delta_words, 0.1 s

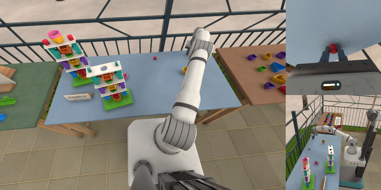R 429 682 823, 8 98 19, -92 0 38, 24. Base. Camera 704, 0 87 49, 100 0 0

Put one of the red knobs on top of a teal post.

R left 11 up 31 near 6 tipaway 0 close 10
